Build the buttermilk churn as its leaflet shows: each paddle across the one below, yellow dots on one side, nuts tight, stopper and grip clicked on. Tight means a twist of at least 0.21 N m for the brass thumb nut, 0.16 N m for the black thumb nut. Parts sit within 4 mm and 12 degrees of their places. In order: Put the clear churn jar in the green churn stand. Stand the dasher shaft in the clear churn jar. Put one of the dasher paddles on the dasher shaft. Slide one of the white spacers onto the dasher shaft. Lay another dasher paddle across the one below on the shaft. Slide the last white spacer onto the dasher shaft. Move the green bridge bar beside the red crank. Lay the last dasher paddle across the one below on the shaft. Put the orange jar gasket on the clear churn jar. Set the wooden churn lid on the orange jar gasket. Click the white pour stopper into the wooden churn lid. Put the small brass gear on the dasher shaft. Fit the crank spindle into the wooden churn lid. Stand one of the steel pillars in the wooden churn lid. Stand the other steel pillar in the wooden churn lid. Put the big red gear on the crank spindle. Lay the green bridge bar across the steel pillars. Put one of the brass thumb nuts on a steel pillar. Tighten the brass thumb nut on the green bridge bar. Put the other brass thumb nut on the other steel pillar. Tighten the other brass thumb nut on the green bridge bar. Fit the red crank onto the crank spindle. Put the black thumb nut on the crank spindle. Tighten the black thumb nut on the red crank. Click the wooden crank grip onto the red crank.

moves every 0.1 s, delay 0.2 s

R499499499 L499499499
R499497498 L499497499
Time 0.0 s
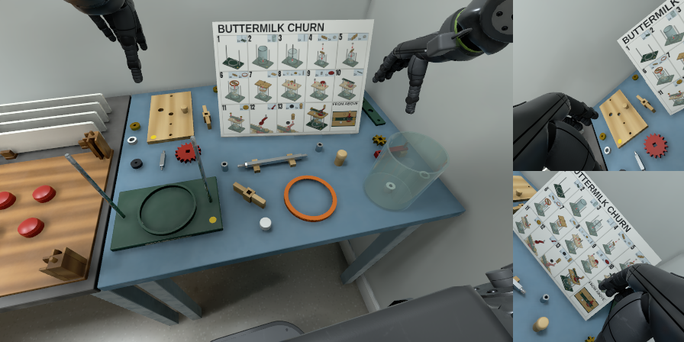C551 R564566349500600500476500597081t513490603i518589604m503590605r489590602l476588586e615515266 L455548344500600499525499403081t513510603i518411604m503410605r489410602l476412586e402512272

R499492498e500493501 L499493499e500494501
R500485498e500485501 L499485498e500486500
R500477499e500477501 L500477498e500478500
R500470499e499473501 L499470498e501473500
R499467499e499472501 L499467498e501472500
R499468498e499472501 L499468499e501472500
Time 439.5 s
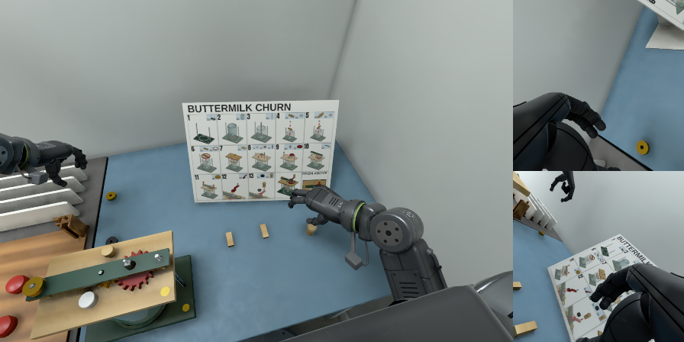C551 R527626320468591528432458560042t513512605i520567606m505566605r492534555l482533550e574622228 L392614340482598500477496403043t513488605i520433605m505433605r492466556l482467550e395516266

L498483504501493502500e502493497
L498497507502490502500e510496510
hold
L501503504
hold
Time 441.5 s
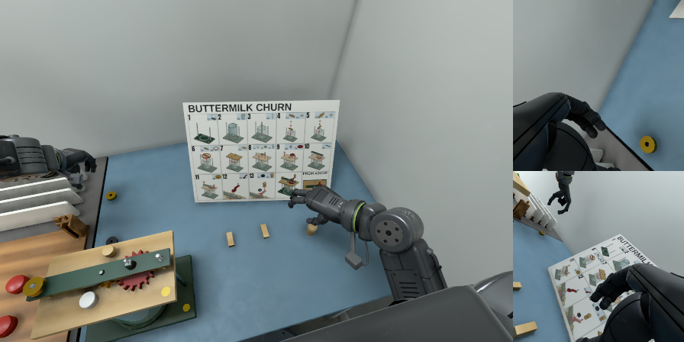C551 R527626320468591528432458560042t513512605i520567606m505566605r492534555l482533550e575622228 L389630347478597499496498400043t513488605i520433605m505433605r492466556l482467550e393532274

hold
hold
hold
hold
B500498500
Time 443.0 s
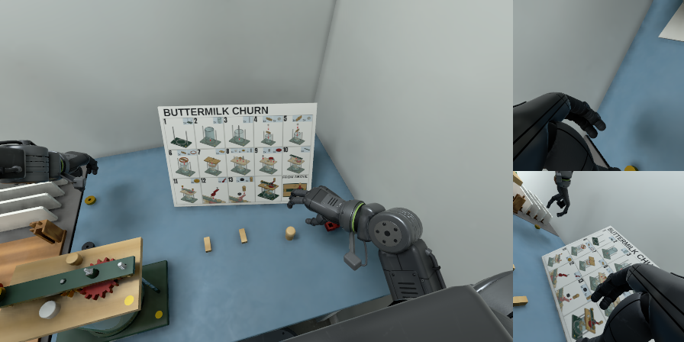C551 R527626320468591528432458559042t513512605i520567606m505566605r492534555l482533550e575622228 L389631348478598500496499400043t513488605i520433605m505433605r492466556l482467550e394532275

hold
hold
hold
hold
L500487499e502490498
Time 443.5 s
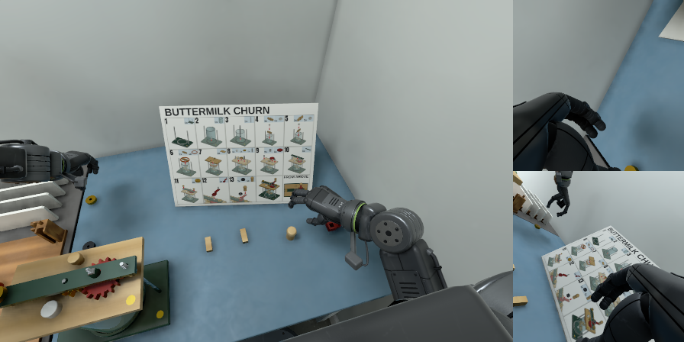C551 R527626320468591528432457560042t513512605i520567606m505566605r492534555l482533550e574621228 L388631348478597500496499400043t513488605i520433605m505433605r492466556l482467550e393532275

L500476499500499500500e502483495
L496474500500494500500e502484495
L490483501500489501500e500494497
L484496503501484501500e497506499
L482505504501483501500e494516501
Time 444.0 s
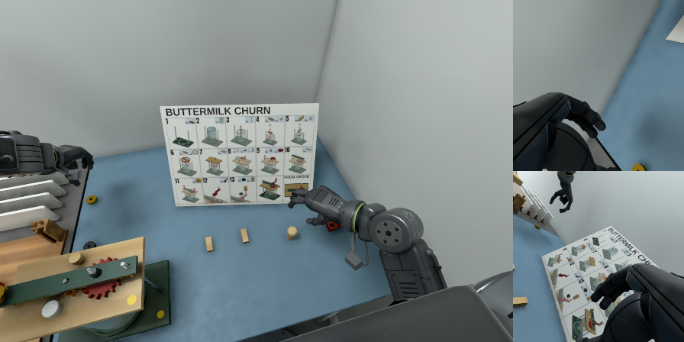C551 R527626320468591528432457560042t513512605i520567606m505566605r492534555l482533550e574622228 L387624348478597499501499400043t513488605i520433605m505433605r492466556l482467550e393528273

L486507502501487501500e495515501
Le496510500
L498500499500497501500
L500499499500499500500
L501499499
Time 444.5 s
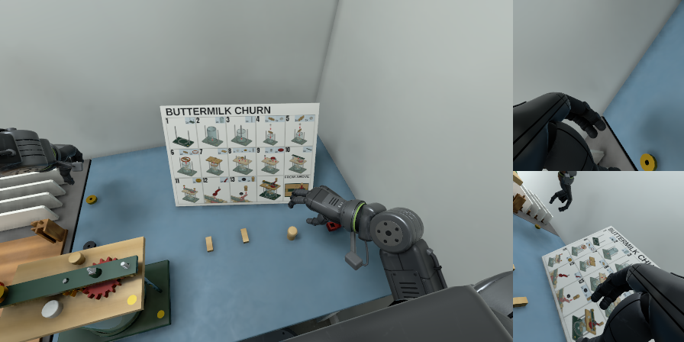C551 R527626320468591528432458560042t513512605i520567606m505566605r492534555l482533550e574621228 L382626349477597496518500402043t513488605i520433605m505433605r492466556l482467550e392532273

hold
hold
hold
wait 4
L498506500500499500500e507501508
L498507500e508501509
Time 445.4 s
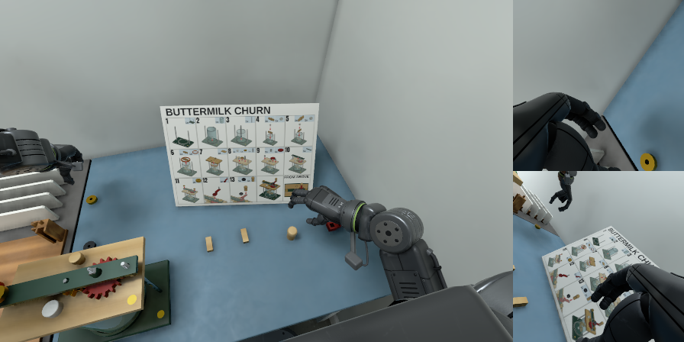C551 R527626320468591528432458560042t513512605i520567606m505566605r492534555l482533550e574621228 L382626349477597495518499402043t513488605i520433605m505433605r492466556l482467550e392532273

Le507501508
hold
hold
hold
R501497499 L501497498
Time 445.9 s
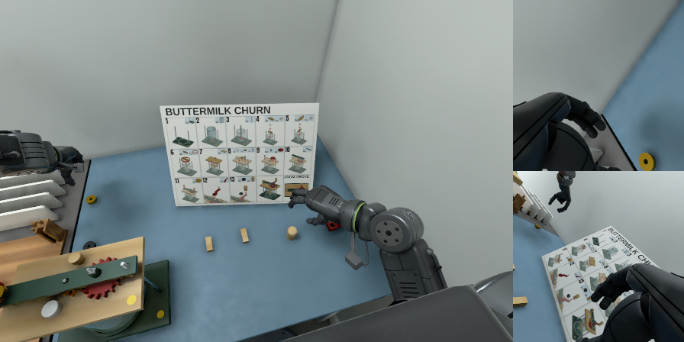C551 R527626320468591528432458560042t513512605i520567606m505566605r492534555l482533550e574622228 L381628349477597495519499402043t513488605i520433605m505433605r492466556l482467550e394532275

R501492499e500492501 L501491499e500492501
R501483499e500483501 L501482499e501483501
R500474499e500476502 L500473499e501474501
R500468499e501474503 L500468499e501470500
R500469499e501474503 L501468499e501471500
R501471499e500474502 L501471499e501472501
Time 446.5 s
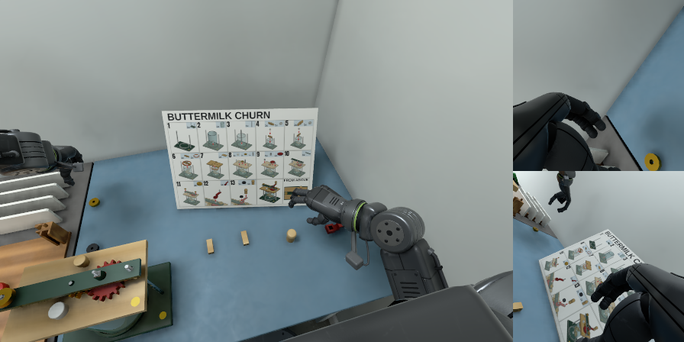C551 R527625320468591528432458560042t513512605i520567606m505566605r492534555l482533550e575622228 L381627349477597495519499402043t513488605i520433605m505433605r492466556l482467550e394531275

R501473499e500474501 L501472499e501473501
R501474499e499474501 L501474499e501475501
R501479499e499474499 L501479499e500479502
Re498481498 L501487499
hold
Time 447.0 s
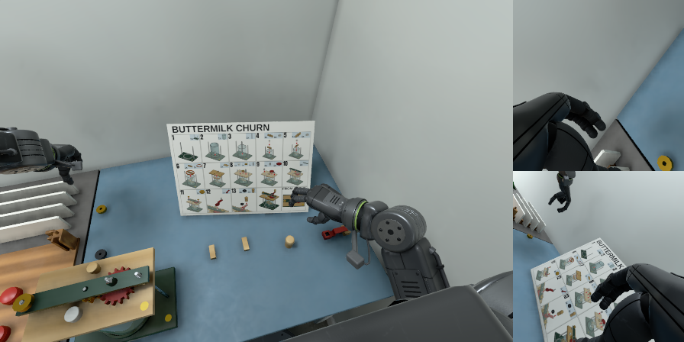C551 R527624320468591528432458560042t513512605i520567606m505566605r492534555l482533550e575623228 L381626349477597495519499402043t513488605i520433605m505433605r492466556l482467550e394531274

hold
hold
L500499499
L497497497
R500499499 L490493495501499501500
L480487490502499503500
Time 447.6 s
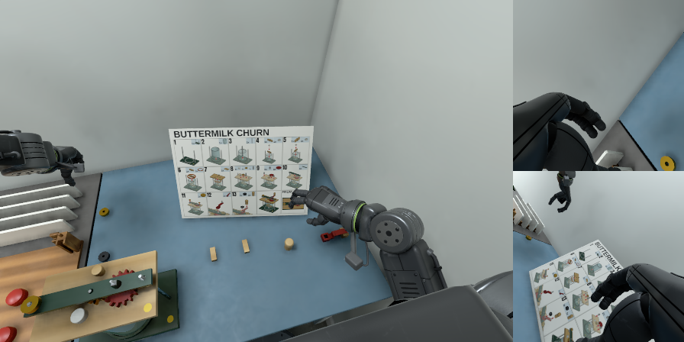C551 R527626320468591528432458560042t513512605i520567606m505566605r492534555l482533550e574621227 L382628349477597495519499402043t513488605i520433605m505433605r492466556l482467550e394532275

L468480485503498504500e481495474
L457475478504497505500e474496463
L448471471505497505500e469498452
L443469463506496506500e467502442
L442469456507496506500e468505433
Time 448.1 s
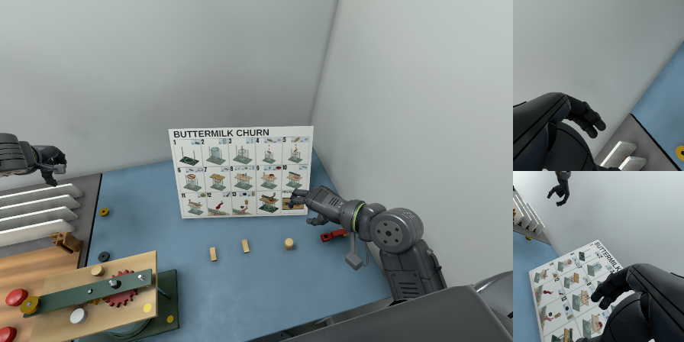C551 R527626320468591528432458560042t513512605i520567606m505566605r492534555l482533550e574622227 L372622345474596497521503402043t513488605i520433605m505433605r492466556l482467550e388530267

L444472451508496506500e470514425
L450477448509496505500e474525421
L458484447509496505500e480537418
L467491449510496504500e487550421
L477498454511497504500e496562427
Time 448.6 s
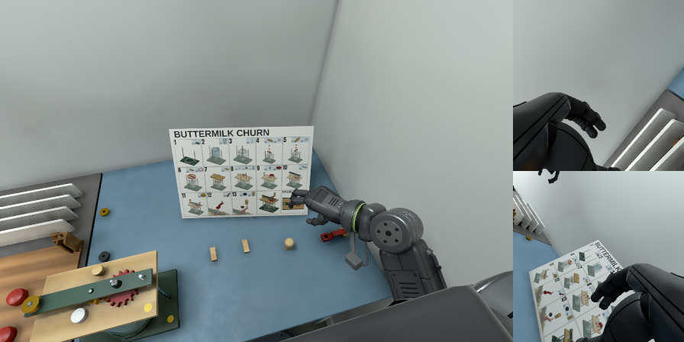C551 R527626320468591528432458560042t513512605i520567606m505566605r492534555l482533550e574622228 L346609326466594507526516405043t513488605i520433605m505433605r492466556l482467550e373537232

L488503462512497503500e504570437
L498508471512498503500e513578447
L507510480512498502500e521583459
L515510490513499502500e527584473
L520509498512499502500e531580486
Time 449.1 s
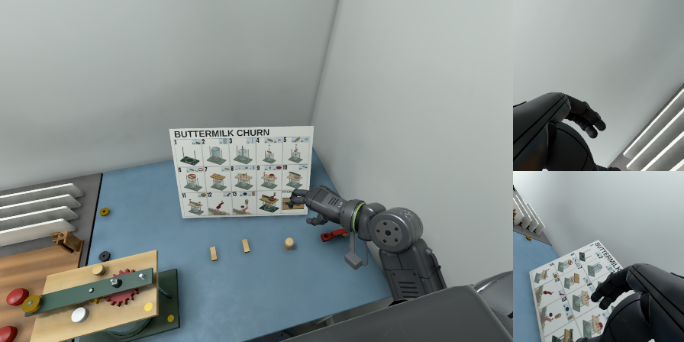C551 R527626320468591528432458560042t513512605i520567606m505566605r492534555l482533550e574622228 L338609311461590519528531409043t513488605i520433605m505433605r492466556l482467550e373558210

L523507505512499502500e534574497
L524504509511500501500e534565506
L524501512509500501500e533556511
L521499512508500501500e529545513
L518498510506500501500e524534513
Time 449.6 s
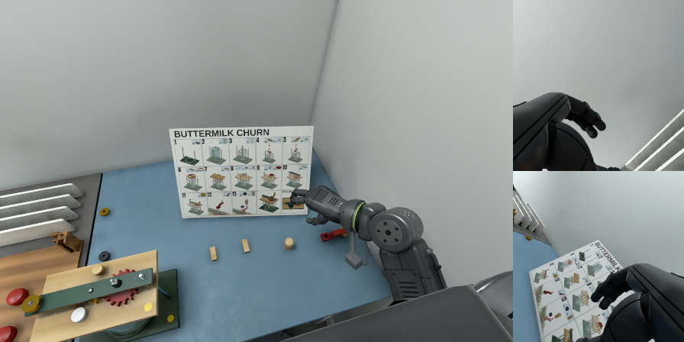C551 R527626320468591528432458560042t513512605i520567606m505566605r492534555l482533550e574622228 L345613311459585535529548417043t513488605i520433605m505433605r492466556l482467550e388595204

L513498508505500501500e518523510
L508498504e511514506
Le505506503
hold
hold
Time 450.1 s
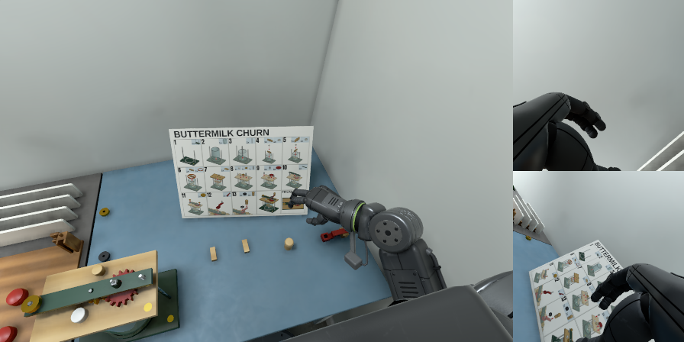C551 R527626320468591528432458560042t513512605i520567606m505566605r492534555l482533550e574622228 L351612314458581540528554421043t513488605i520433605m505433605r492466556l482467550e395605208

B500503500
B500512500
B500525500
B500535499
B500534499
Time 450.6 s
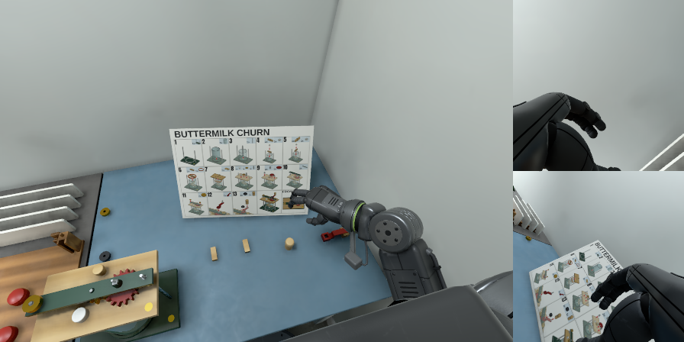C551 R527626320468590528432457560042t513512605i520567606m505566605r492534555l482533550e573622228 L351612314458581541528554421043t513488605i520433605m505433605r492466556l482467550e394605207

B500524500
hold
hold
hold
L503498500
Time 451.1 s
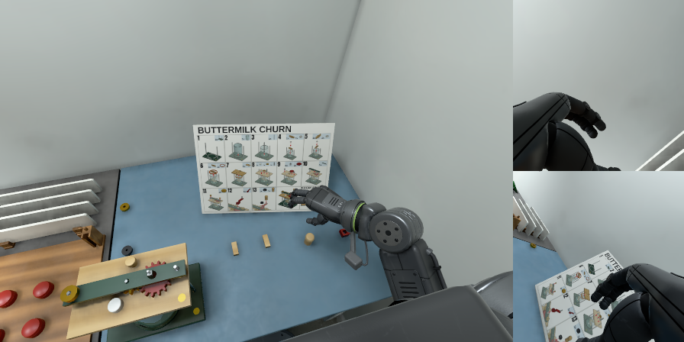C551 R529626320469591528432458560042t513512605i520567606m505566605r492534555l482533550e578622229 L353613315459582541529554421043t513488605i520433605m505433605r492466556l482467550e399605209

hold
R495498498
hold
hold
hold
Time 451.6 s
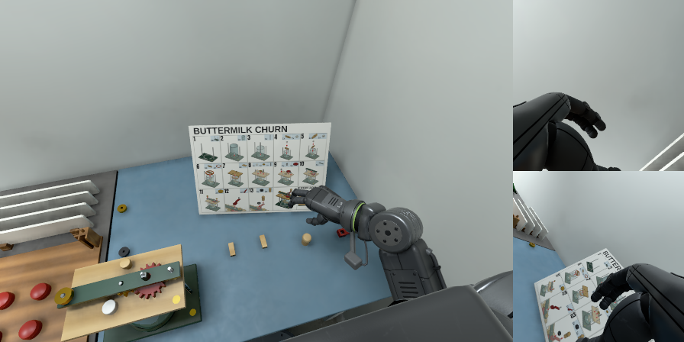C551 R527626320468591528432458560042t513512605i520567606m505566605r492534555l482533550e575622228 L351613315458581541528554421043t513488605i520433605m505433605r492466556l482467550e396605208

hold
hold
hold
L516499518493504498500
L533498538486507497500
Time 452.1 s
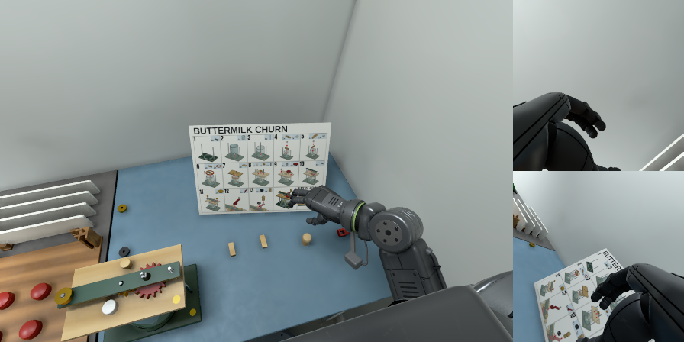C551 R527626320468591528432458560042t513512605i520567606m505566605r492534555l482533550e574622228 L351612315458581541528554421043t513488605i520433605m505433605r492466556l482467550e395605208

L545497553480510495500
L549497558478511495500
L549498558477511495500
L549499557477512495500
L549504556477512494500
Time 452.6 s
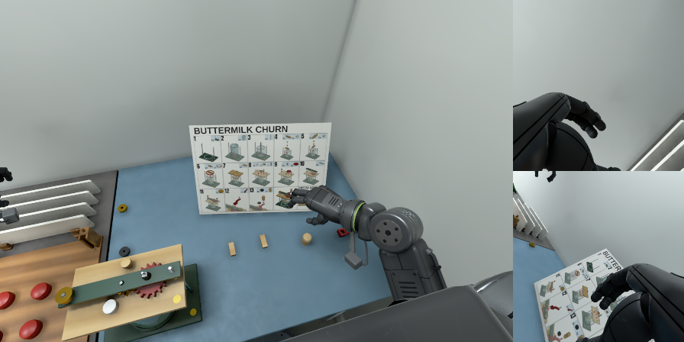C551 R527626320468591528432458560042t513512605i520567606m505566605r492534555l482533550e574622228 L365613331466591525522534408043t513488605i520433605m505433605r492466556l482467550e388600230

L548511554478512494500
L540529544483509495500e519491557
L529547531489506497500e518499535
L516563516495503499500
L507570506
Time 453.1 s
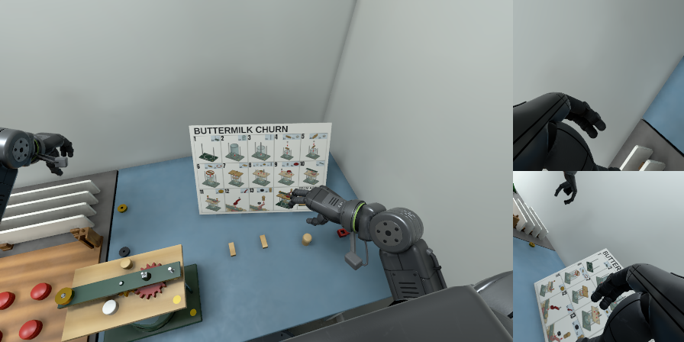C551 R527626320468591528432458560042t513512605i520567606m505566605r492534555l482533550e574622228 L384619352475597501509503400043t513488605i520433605m505433605r492466556l482467550e395596257

L503574501e522523499
L502575499501501500500
L502576499
L502574499
L502565499
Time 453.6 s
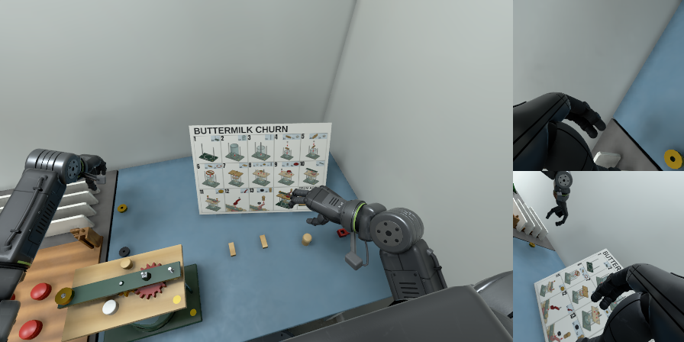C551 R527626320468591528432458560042t513512605i520567606m505566605r492534555l482533550e574622228 L386648355476597498507500400043t513488605i520433605m505433605r492466556l482467550e403604259

L502553498
L502534498
L501517498
hold
hold
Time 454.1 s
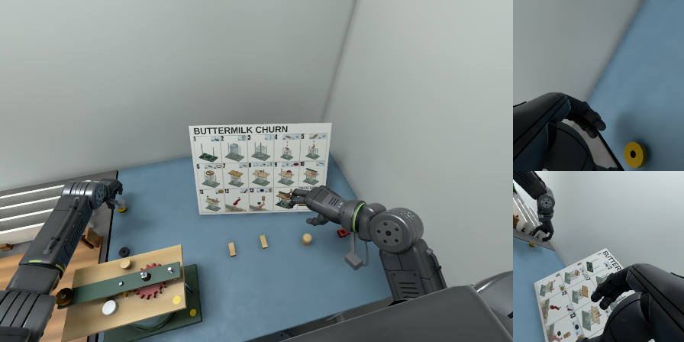C551 R527626320468591528432458560042t513512605i520567606m505566605r492534555l482533550e574622228 L387671355476597499507500400043t513488605i520433605m505433605r492466556l482467550e410607262

hold
L501507499
L501515499499500500500
L501520499
L501519499
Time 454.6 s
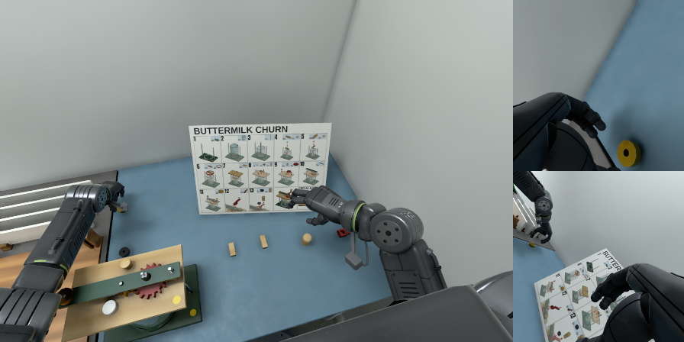C551 R527626320468591528432458560042t513512605i520567606m505566605r492534555l482533550e574622228 L386674355476597498507500400043t513488605i520433605m505433605r492466556l482467550e411607263

L501518499
L501516499t500497500i500503500m500503500
L501511499t500495500i500505500m500505500
Lt500495500i500505500m500505500
Lt500495500i500505500m500505500
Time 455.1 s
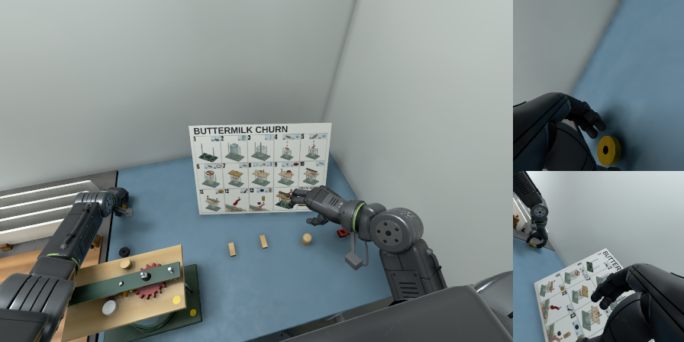C551 R527626320468591528432458560042t513512605i520567606m505566605r492534555l482533550e574622228 L387682354476597498507499400038t513486605i520435605m505435605r492466556l482467550e415606268

L500499499t500496500i500505500m500505500
Lt500496500i500505500m500505500
Lt500495500i500505500m500505500
Lt500498500i500505500m500505500
Lt500501500i500505500m500500499
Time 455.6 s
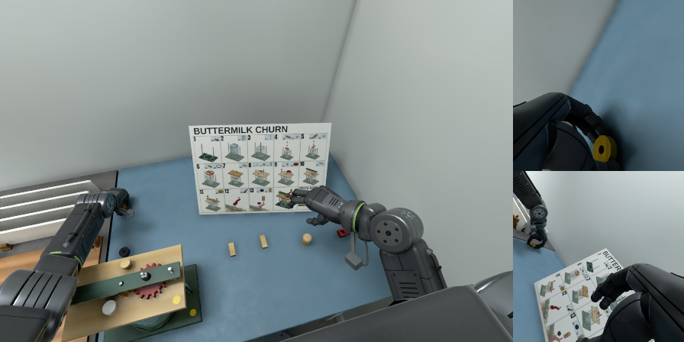C551 R527626320468591528432458560042t513512605i520567606m505566605r492534555l482533550e574622228 L387682355476597498507499400026t513481605i520442605m505442606r492466556l482467550e415605269

Lt500497499i500501499m500501499
Lt500491498i500501499m500503499r500500499l500500499
Lt501486497i499503499m500506499r500500497l500500498
L500498499t501489498m500505499l501500498
L500494499t501491498m500505498l501500498
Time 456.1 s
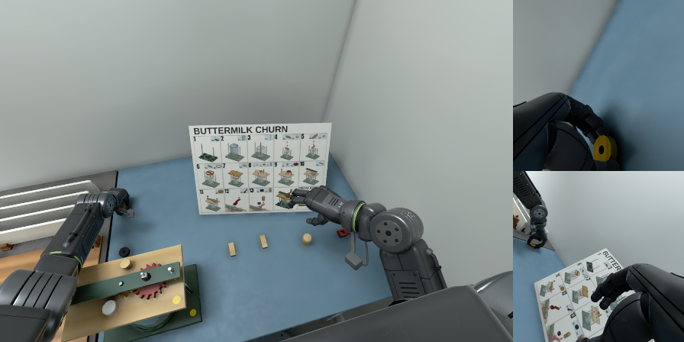C551 R527626320468591528432458560042t513512605i520567606m505566605r492534555l482533550e574622228 L387682355476597498507499400024t513480604i520444605m505443605r492466555l482467550e415605268

L500488499i499505499m500506498r500500498l501500498
L500480499r500500498
L501475498
L501478498t500490498r500500498l500500498
Lt500489498r500500498
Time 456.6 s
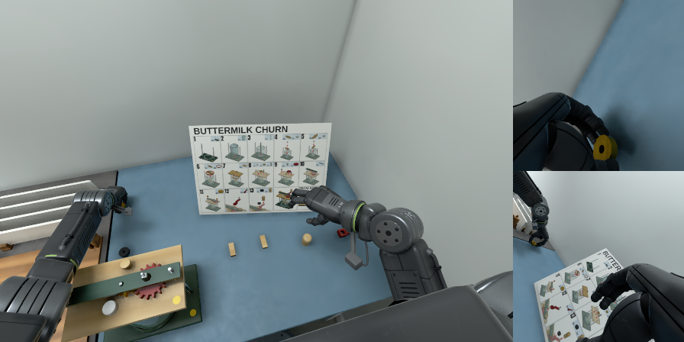C551 R527626320468591528432458560042t513512605i520567606m505566605r492534555l482533550e574622228 L387677355476597498507499400023t513480604i520444605m505444605r492466552l483467547e412607265

Lt500488498i500505499m500506498r500500498l500500498
Lt501487497r500500498l500499498
Lr500499498
hold
Li499506498m499507497l500499499
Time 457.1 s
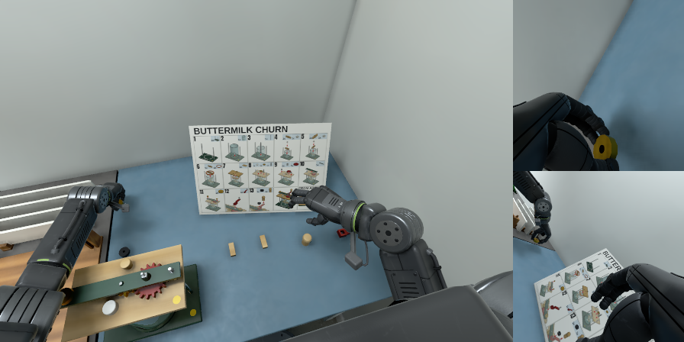C551 R527626320468591528432458560042t513512605i520567606m505566605r492534555l482533550e574622228 L387674354476597498507499400023t513479605i520444605m506444605r492466549l482466544e411607263

hold
R501495499e500496501 L500494499r500499499e500495501
R501487499e500488501 L500486499e500487501
R501477499e500480502 L500476499e499478500
R500469499e501475503 L501469499e498474499
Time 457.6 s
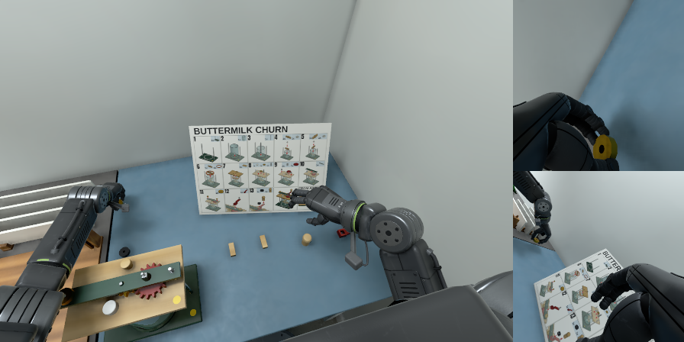C551 R527626320468591528432458560042t513512605i520567606m505566605r492534555l482533550e574622228 L387674354476597498507499400023t513479605i520444605m505444605r492465547l482465543e411607263

R500468499e501474503 L501468499e498473499
R500470499e501474503 L501470499e499473500
R500473499e500474501 L501472499e500473500
R501477499e499473499 L501476499e502473502
R501484499e498478498 L500483499e503478503
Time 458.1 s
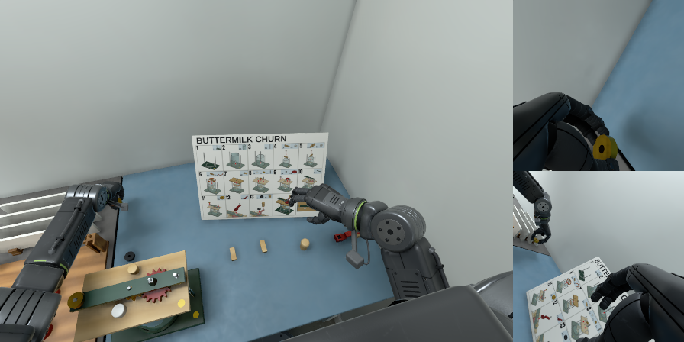C551 R527624320468591528432458560042t513512605i520567606m505566605r492534555l482533550e575622229 L387673354476597498507499400023t513479605i520444605m505444605r492465547l482465543e410607262

hold
hold
L501499500
hold
hold
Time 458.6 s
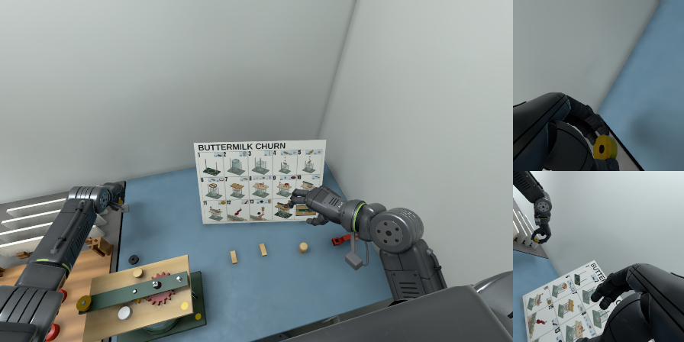C551 R527626320468591528432458560042t513512605i520567606m505566605r492534555l482533550e574622228 L387674354476597498507499400023t513479605i520444605m505444605r492465547l482465543e411607263

hold
L514490485501511500500
L527481472500522500500
L539474460500531500500
L543472456500534500500t500488497m501506498r499499499
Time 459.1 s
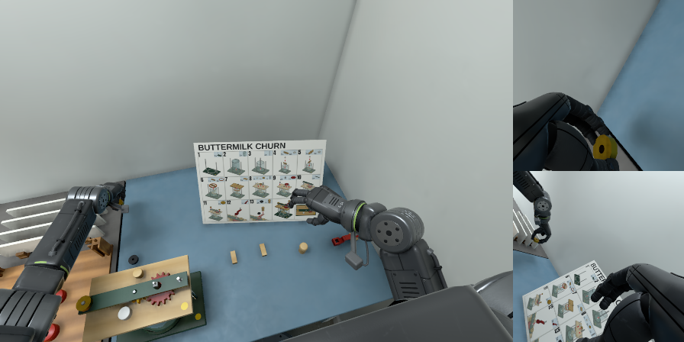C552 R527626320468591528432458560042t513512605i520567606m505566605r492534555l482533550e574622227 L390672351476597501497500400023t513479605i520444605m505444605r492465547l482465543e408608256

L545473455500535499500
L545473456499535498500
L544474456499535498500
L544473456499535498500
L544473456499535499500
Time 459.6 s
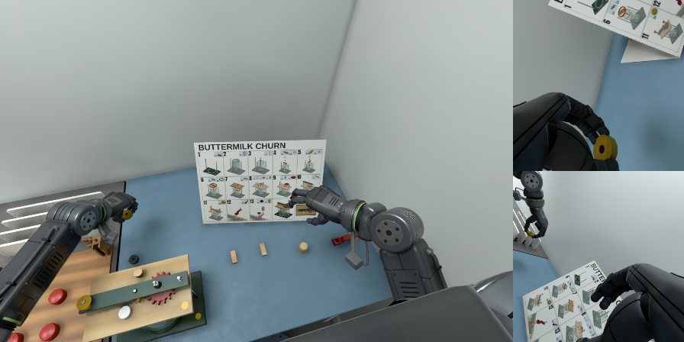C551 R527626320468591528432458560042t513512605i520567606m505566605r492534555l482533550e574622228 L408660335478597512451500413023t513480605i520444605m506444605r491464547l482465543e394605238

L544472457499535499500
L543473457498535499500
L543473457499535498500
L543472457499535498500
L543472457499535498500
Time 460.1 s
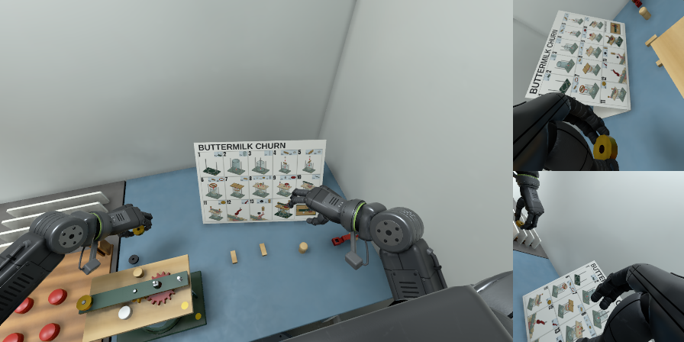C551 R527626320468591528432458560042t513512605i520567606m505566605r492534555l482533550e574622228 L426649317487597520415500447023t513480605i520444605m506444605r491464547l482465543e386596230

L543472458499535499500
L543473458499535499500
L543472458499534499500
L541473459499534499500
L537480463499531499500
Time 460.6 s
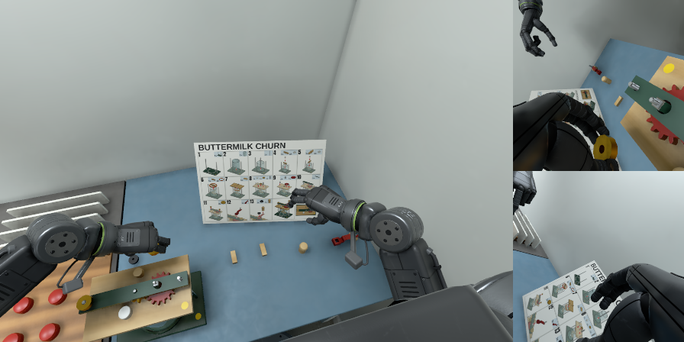C551 R527626320468591528432458560042t513512605i520567606m505566605r492534555l482533550e574622228 L444638300499597524400501494023t513480605i520444605m506444605r491464547l482465543e382591229

L531490469499526499500
L521506479499517500500
L512517489
L505517495
hold
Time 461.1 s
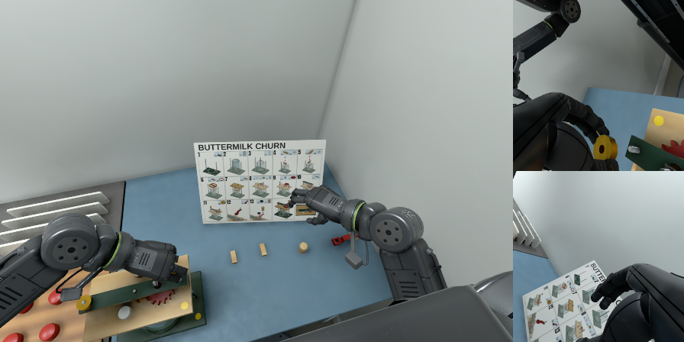C551 R527626320468591528432458560042t513512605i520567606m505566605r492534555l482533550e574622228 L455636289507597522404501527023t513480605i520444605m506444605r491464547l482465543e384594232

hold
hold
hold
L501506499
L501511500
L501513499t502487497i499505499m499507497
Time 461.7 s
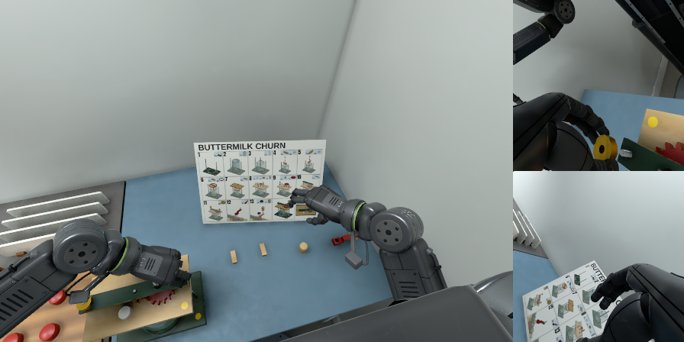C551 R527626320468591528432458560042t513512605i520567606m505566605r492534555l482533550e574622228 L456638289507597521404501527023t513480605i520444605m506444605r491464547l482465543e384595232

L501510499501500501500
L501508499
L501507499
L501505499
hold
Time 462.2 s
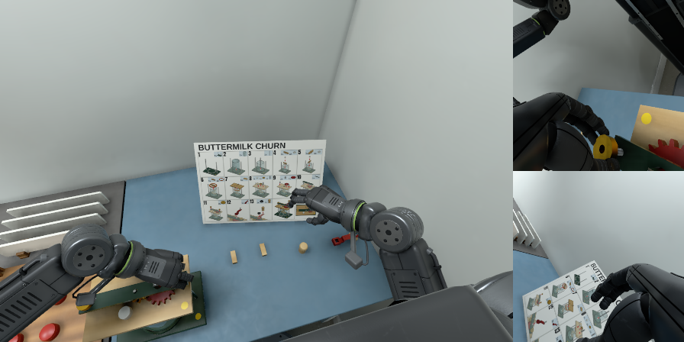C551 R527626320468591528432458560042t513512605i520567606m505566605r492534555l482533550e574622228 L456643289506597522404500527023t514480605i520444605m505444605r491464547l482465543e386596231

hold
hold
L500502499498501502500
L501505500496501503500t500490498i499504499m500505499
L501505500t500497500i500501500m500502500
L501503500498500502500t500501500i500499500m500499500
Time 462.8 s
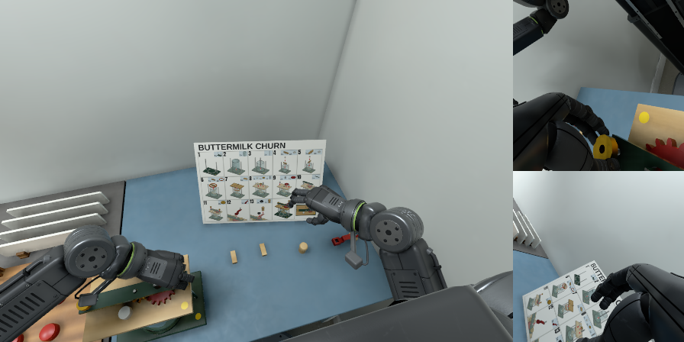C551 R527626320468591528432458560042t513512605i520567606m505566605r492534555l482533550e574622228 L456644289506597522404500527023t514480605i520444605m505444605r491464547l482465543e386597231

Lt500501500i500499500
Lt500502500i500498500m500498500
Lt500502500i500497500m500498500
R500500499 Lt500505500i500494500m500494500r500501501l500500501
Li500494500m500493500l500500502
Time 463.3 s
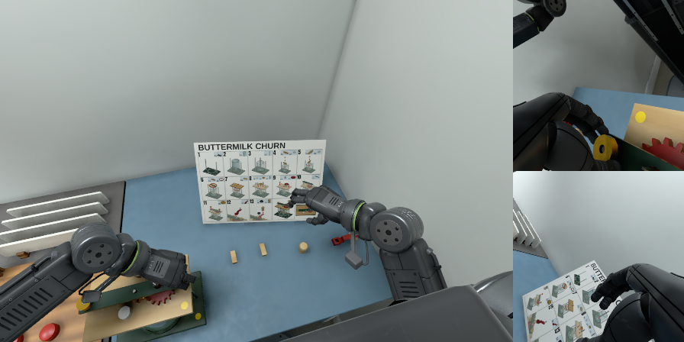C551 R527626320468591528432458560042t513512605i520567606m505566605r492534555l482533550e574622228 L456646289504598518404498528028t514482605i520442605m505442605r491464547l482465543e387598233

Lt499504500i500495500r500500504l500502504
Lr500501503l500501503
Lr500501506l501502504
Ll501501503
hold
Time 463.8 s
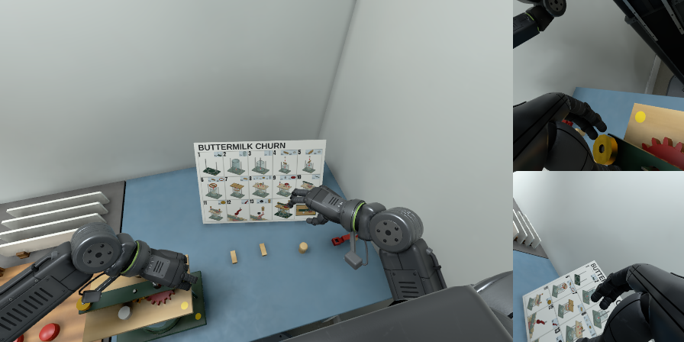C551 R527626320468591528432458560042t513512605i520567606m505566605r492534555l482533550e574622228 L456646289504598518404498528039t513487605i520435605m505435605r491466551l481466547e387598233

L501499499499500500500t500504500i500495500m500495500r500500502
L502499499498500500500t500510500i500489500m500489500l500500501
L503499499497500500500t500515500i500485500m500485500
L504499499496500500500t500515500i500486500m500486500
L504499499496500499500
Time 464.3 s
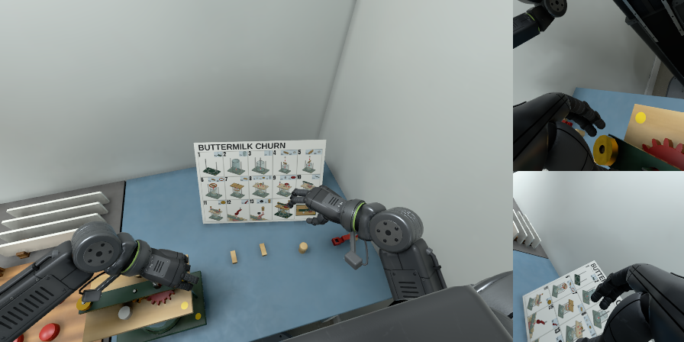C551 R527626320468591528432458560042t513512605i520567606m505566605r492534555l482533550e574622228 L456646289504599516404499528058t513496605i520425606m505425605r491466555l482467550e387598234

L504499499496500499500t500504499e501499507
L504499499496500499500e500497509
L504499499496500500500e499495510
L504499499496500500500e499496510
L504498499496500499500e499496510
